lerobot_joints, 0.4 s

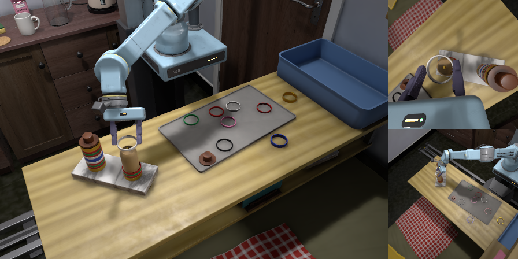R joints 11 58 -56 88 85 52 86, 596 -449 160, 58 -31 -75, -47 -88 0, 54. Torso joints 541. Base. Camera 1245 -585 775, -64 37 -68, 51 86 -2
{"j1.pos": 11.2, "j2.pos": 57.6, "j3.pos": -55.9, "j4.pos": 88.3, "j5.pos": 84.8, "j6.pos": 52.3, "j7.pos": 85.8, "grip.pos": 75, "t1.pos": 541.1, "forward.pos": 0.0, "left.pos": 0.0, "turn_left.pos": 0.0}

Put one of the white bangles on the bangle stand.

{"j1.pos": 11.6, "j2.pos": 58.5, "j3.pos": -55.3, "j4.pos": 88.4, "j5.pos": 86.5, "j6.pos": 51.9, "j7.pos": 84.6, "grip.pos": 69, "t1.pos": 541.1, "forward.pos": 0.0, "left.pos": -0.2, "turn_left.pos": 0.0}
